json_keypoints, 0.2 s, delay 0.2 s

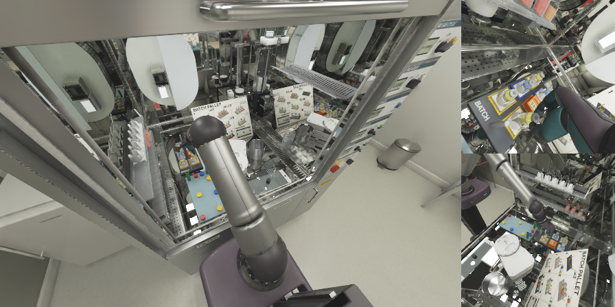R 732 54 104, 4 -16 -99, 94 35 -2, 8, tips 15 28 124, 16 59 126, 7 45 63, -10 42 56, -22 42 51. Base. Camera 17 120 785, 63 -29 -72, -42 -91 0
{"arm": {"points": [727.2, 73.7, 221.9, 718.5, 49.1, 103.9, 744.9, 59.0, 103.3], "thumb": [15.2, 28.4, 124.3], "index": [15.7, 58.6, 125.6], "middle": [6.9, 44.6, 62.6], "ring": [-9.9, 42.1, 56.1], "little": [-22.2, 42.1, 51.1]}, "base": [0.0, 0.0, 0.000]}

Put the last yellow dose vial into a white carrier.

{"arm": {"points": [727.7, 73.5, 206.6, 722.8, 50.4, 88.6, 741.5, 57.4, 88.1], "thumb": [16.1, 39.8, 121.4], "index": [17.5, 47.1, 121.8], "middle": [6.9, 44.6, 62.5], "ring": [-10.0, 42.3, 55.9], "little": [-21.7, 41.6, 51.4]}, "base": [-0.1, -0.2, 0.000]}
